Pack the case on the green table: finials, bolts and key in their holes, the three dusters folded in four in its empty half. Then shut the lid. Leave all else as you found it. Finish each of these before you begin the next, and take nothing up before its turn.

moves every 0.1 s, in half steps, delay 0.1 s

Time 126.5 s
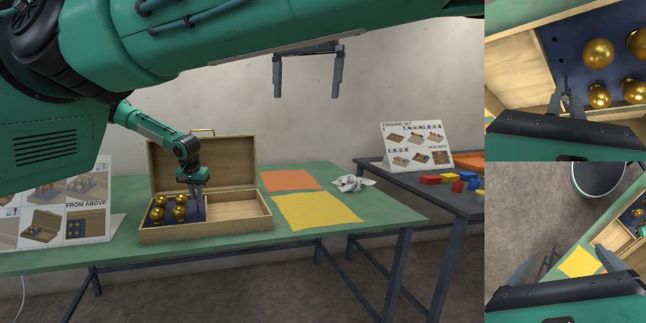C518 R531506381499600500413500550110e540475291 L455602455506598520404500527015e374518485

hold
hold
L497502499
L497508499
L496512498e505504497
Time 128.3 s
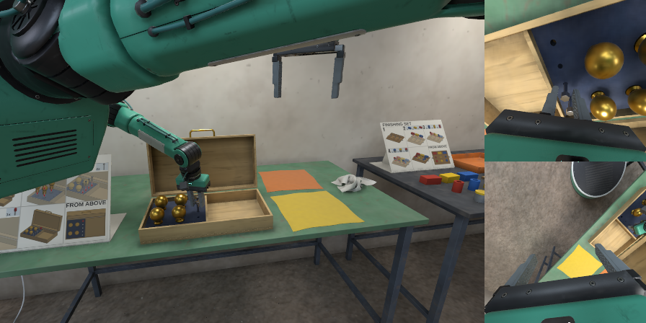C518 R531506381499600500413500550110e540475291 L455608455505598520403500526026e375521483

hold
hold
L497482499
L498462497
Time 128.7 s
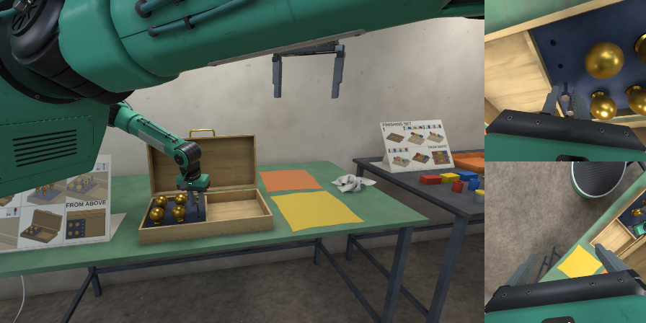C518 R531506381499600500413500550110e540475291 L455608455505598520403500526026e375521484

L498438497
L497420495e501456513
L494406494e496448517
L489398493e492446517
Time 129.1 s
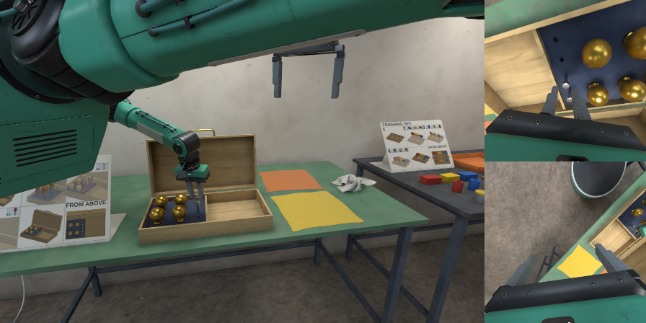C518 R531506381499600500413500550110e540475291 L455594454505598521403500526026e374512487

L479396492e481448519
L470396493e478444518
L461400491e471446518
L454402491e468444518
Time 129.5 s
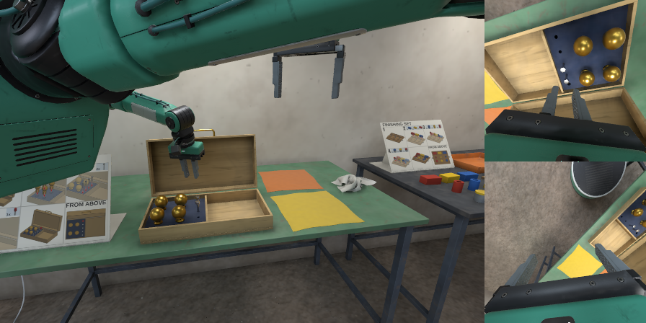C518 R531506381499600500413500550110e540475291 L451573453505598521403500526026e369501490

L448406493e461444517
L441412500
L430424513
L416442525498500501500
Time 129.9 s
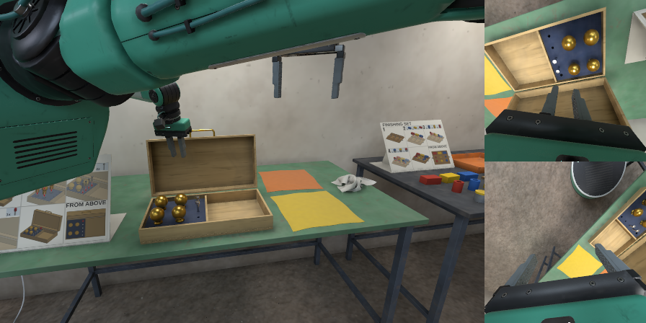C518 R531506381499600500413499550110e540476291 L440554452505598521403500526026e359490494

L406460535
L403472545e386482506
L401480546e382484497
L403480545e376484491
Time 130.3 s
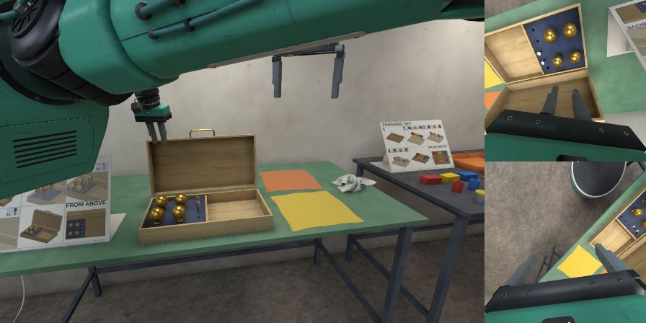C518 R531506381499600500413500550110e540475291 L421546460506598520403500526026e335486495

L403482545e375488482
L404478546
L401482546
L402482548500500500500
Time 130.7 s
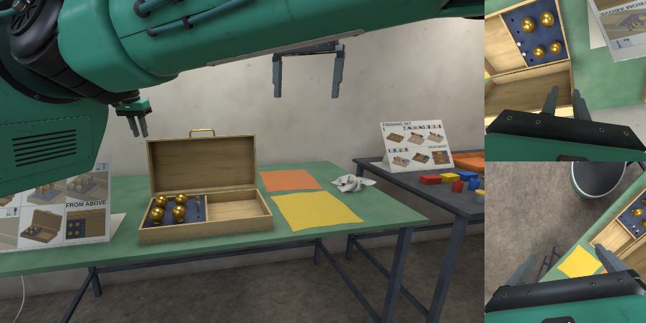C518 R531506381499600500413499550110e540475291 L402542470505598520403500526026e308484489

L402486548
L402492548
L402502548
L405508548
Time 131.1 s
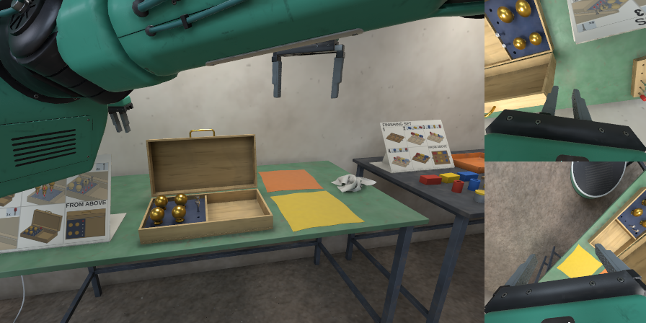C518 R531506381499600500413500550110e540475291 L382540480506598520404501526026e284486477

L406514550
L404516551
L404518551
L406516550
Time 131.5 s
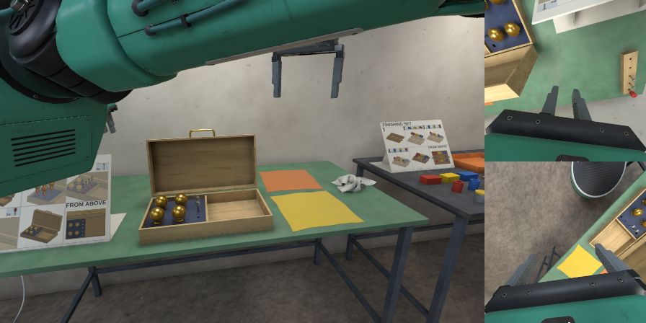C518 R531506381499600500413500550110e540475291 L363543490506598520404500526026e267488461

L408516549
L408516549
L407518547
L406518550
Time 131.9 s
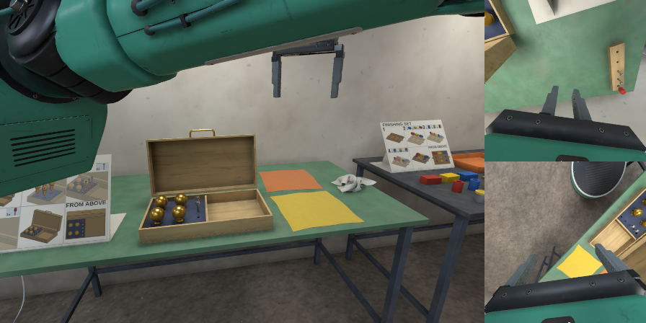C518 R531506381499600500413500550110e540475291 L344547501506598520404500526026e257488448

L408518549
Re501496502 L407518547e481504462
L406524543e483506466
L409532539e486504471
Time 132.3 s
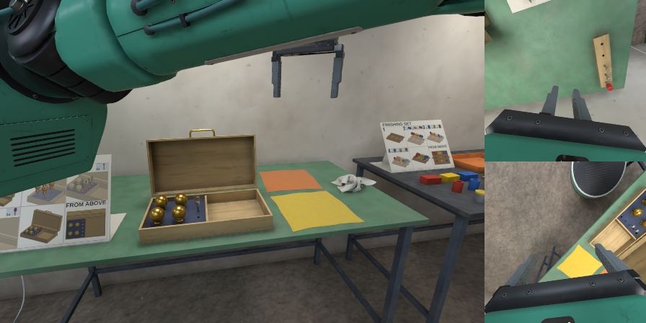C518 R531506381499600500413500550110e540475291 L325551511506598520404500526026e252488439

L409546529
L412552522
L414558517
L416564513
